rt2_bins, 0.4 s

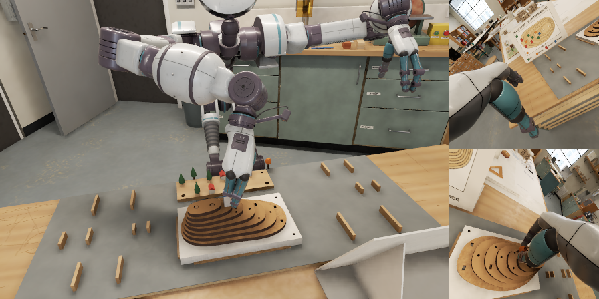R 925 -125 913, -7 -16 -98, 93 -37 0, 5, tips 22 40 153, 24 76 155, 9 56 78. L 605 474 1041, 0 0 -100, -100 0 0, 119, tips 21 14 152, 30 -130 154, 6 -130 154. Base. Camera 1500 -213 1393, -85 10 -51, 15 99 -6

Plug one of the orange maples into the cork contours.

0 129 128 120 127 130 128 255 128 128 128 128 128 128 128 128 128 128 128 128 128 128 128 0 128 128 128 128 128 128 128 128 128 128 128 128
